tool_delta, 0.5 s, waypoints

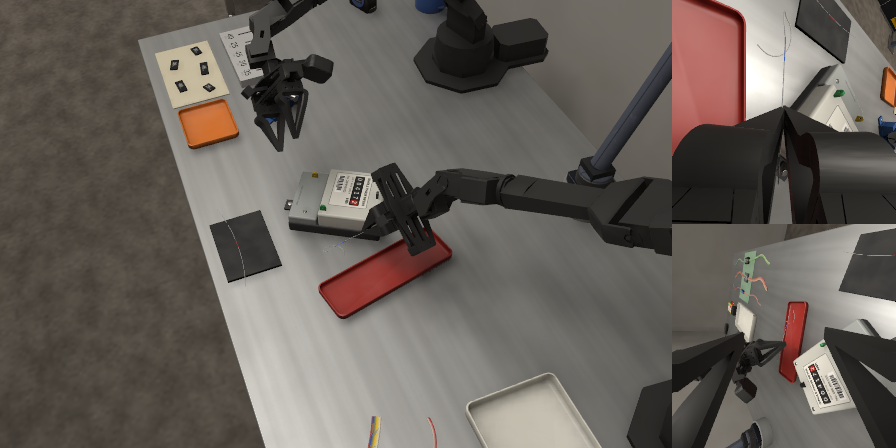R -121 796 868, 21 54 -82, -48 79 39, 66. L 9 913 762, -61 76 22, -41 -54 73, 0. Camera 992, -4 76 65, 100 5 0

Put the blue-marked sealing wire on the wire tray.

R500500500500500500499 L471429495516484502500
